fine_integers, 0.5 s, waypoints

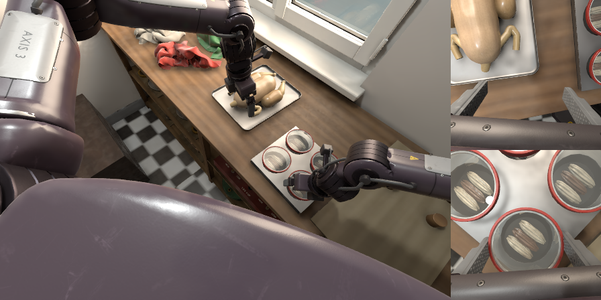R 380 -149 56, 27 6 -96, 24 -97 0, 98. L 562 118 161, 12 -12 -99, -73 -68 0, 110. Base. Camera 116 21 660, 44 16 -88, 34 -94 0
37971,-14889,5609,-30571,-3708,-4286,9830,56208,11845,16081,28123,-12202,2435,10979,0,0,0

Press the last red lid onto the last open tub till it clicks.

37995,-14924,4742,-30566,-3706,-4291,11000,56236,11837,16016,28126,-12207,2422,10979,3,-4,1
